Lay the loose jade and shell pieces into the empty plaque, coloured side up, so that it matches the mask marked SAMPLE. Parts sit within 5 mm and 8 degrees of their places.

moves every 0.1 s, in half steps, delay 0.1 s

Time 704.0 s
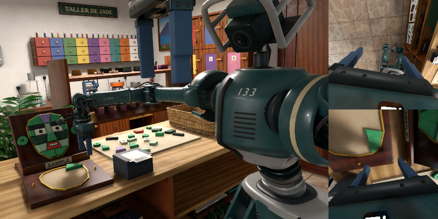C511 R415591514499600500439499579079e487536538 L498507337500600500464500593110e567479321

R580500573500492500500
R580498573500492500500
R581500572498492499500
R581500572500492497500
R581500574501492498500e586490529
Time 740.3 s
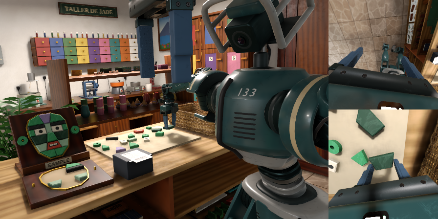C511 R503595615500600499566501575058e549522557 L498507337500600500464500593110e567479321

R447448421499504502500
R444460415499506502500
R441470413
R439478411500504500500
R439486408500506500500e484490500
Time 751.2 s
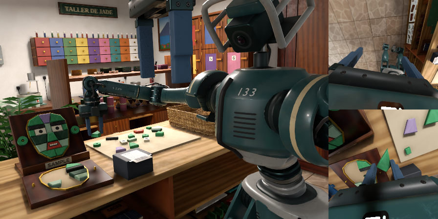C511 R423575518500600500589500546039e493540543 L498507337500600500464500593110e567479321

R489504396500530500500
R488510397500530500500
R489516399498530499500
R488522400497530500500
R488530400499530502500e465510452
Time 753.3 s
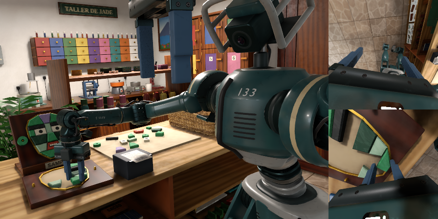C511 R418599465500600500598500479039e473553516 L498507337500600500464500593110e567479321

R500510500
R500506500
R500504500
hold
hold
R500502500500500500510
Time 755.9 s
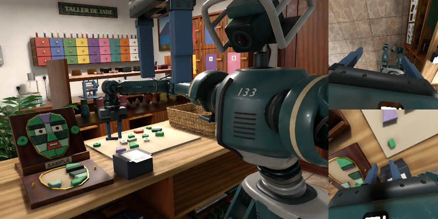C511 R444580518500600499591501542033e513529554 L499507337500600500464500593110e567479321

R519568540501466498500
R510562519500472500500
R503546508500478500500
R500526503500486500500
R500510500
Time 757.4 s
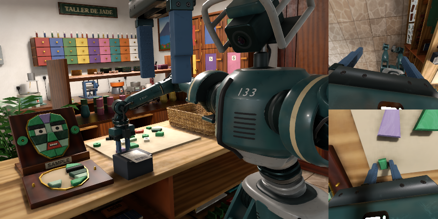C511 R450603530500600499572500570033e517526555 L498507337500600500464500593110e567479321

R500500500500500500467
R500500500
hold
hold
hold
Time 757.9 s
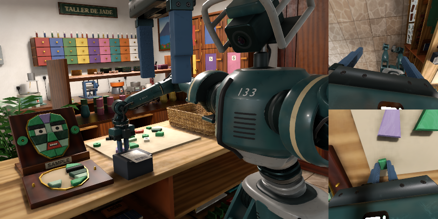C511 R450603530500600499572500570020e517526555 L498507337500600500464500593110e567479321

hold
R500486500
R498470499
R488460498500502500500
R474456496500504500500
R454462489500506500500
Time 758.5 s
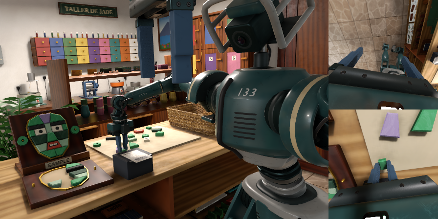C511 R448597530500600499573501569020e518526555 L499507337500600500464500593110e567479321

R437472478500506500500
R430484459500506500500
R432494442502508501500
R438498428502508501500e427544459
R446500422500508500500
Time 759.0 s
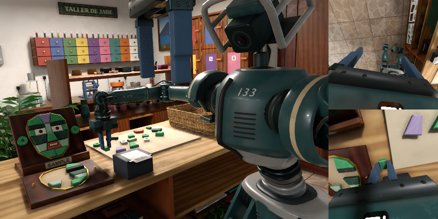C511 R431591519500600499577500564020e503537549 L498507337500600500464500593110e567479321

R451502419500508500500
R455508417500506500500
R457512427502506501500
R463518442502508501500
R471522460499506502500
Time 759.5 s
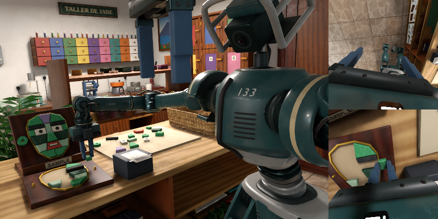C511 R419592500501600500581500559020e485546535 L498507337500600500464500593110e567479321

R480522475499504502500
R489514488
hold
hold
hold
R500504500
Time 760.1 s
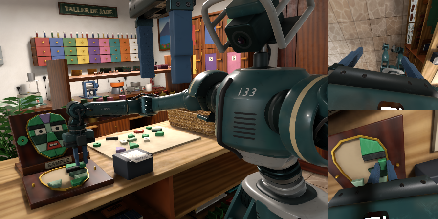C511 R414596493500600500583500556020e480548529 L498507337500600500464500593110e567479321

R500510500
R500512500
R500514500
R500512500
R501512498
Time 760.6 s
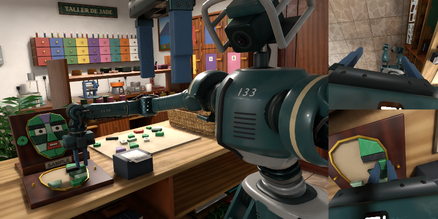C511 R414599493500600500583500556020e481549529 L498507337500600500464500593110e567479321

R501510498
R500508500
hold
hold
hold
R500502500500500500510
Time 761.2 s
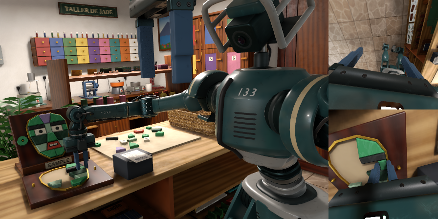C511 R414601493500600499583500556020e481550529 L499507337500600500464500593110e567479321

R500502500500500500506
hold
hold
R500494500
R500482500
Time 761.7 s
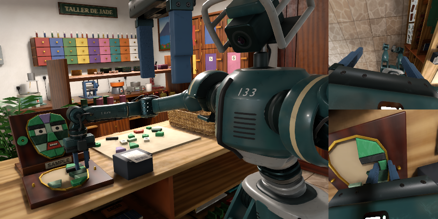C511 R414601493500600499583500556026e481550529 L498507337500600500464500593110e567479321

R503470508500502500500
R510464519500506500500
R517466538500512500524
R527472557500518500500
R539480578500522500500
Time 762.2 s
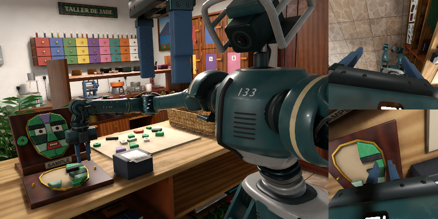C511 R416594498500600500585500552028e483547533 L498507337500600500464500593110e567479321

R547490590500522500500
R549496597501522498500
R548498598500522497500
R549498597498522499500
R550498598500524500500
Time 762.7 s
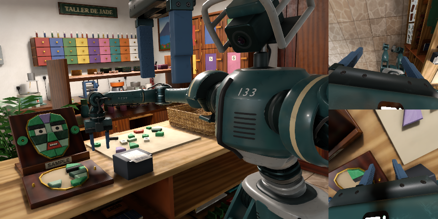C511 R428591522500600500594500533050e500539547 L498507337500600500464500593110e567479321

R550498598500524500500
R548500598500522500500
R548500598500522500500
R549498600501522498500e548470512
R550498598501522498500
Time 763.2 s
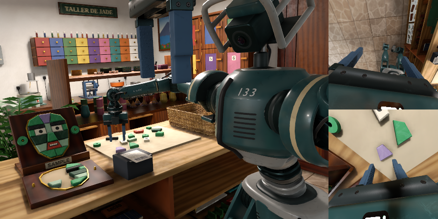C511 R442591550500600499599500511050e517526555 L498507337500600500464500593110e567479321

R549500597500524500500
R549500600500524500500
R549498600500522500500
R550500598500522500500
R550506598501524498500
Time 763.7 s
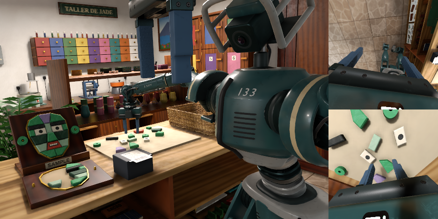C511 R455591577500600498599500489050e526520556 L498507337500600500464500593110e567479321

R546514591501524498500
R538522579502522501500
R529528562502518501500
R522534542501514498500
R512530526501510498500
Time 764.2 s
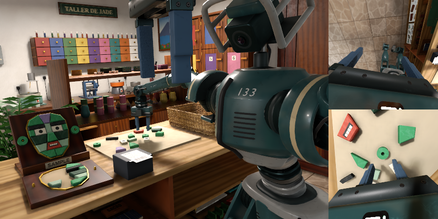C511 R467596600499600499595500468050e525522557 L498507337500600500464500593110e567479321

R505514510
hold
hold
hold
R500514500
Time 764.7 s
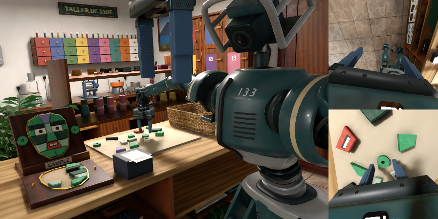C511 R469599603500600499593500464050e523524556 L499507337500600500464500593110e567479321

R500526500500502500500
R500524500
R500514500
R500506500
R500502500
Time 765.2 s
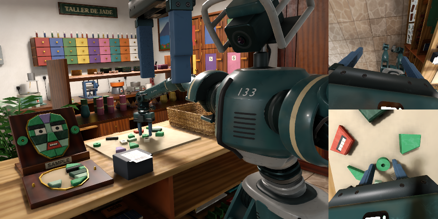C511 R469604603500600499593500464050e522525556 L498507337500600500464500593110e567479321

hold
R500500500500500500460
R500500500500500500460
R500500500500500500460
R500502500500500500460
hold
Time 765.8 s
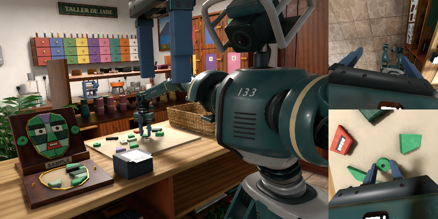C511 R469604603500600499593500464035e522525556 L498507337500600500464500593110e567479321

hold
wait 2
R500488500
R500472497
R495452488e520490504
R489438472e526482504
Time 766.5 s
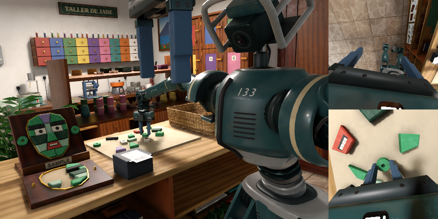C511 R468602603500600499593500463034e523524556 L498507337500600500464500593110e567479321

R481430455
R477430438
R470438424499502502500
R468450417
R465460412498502499500
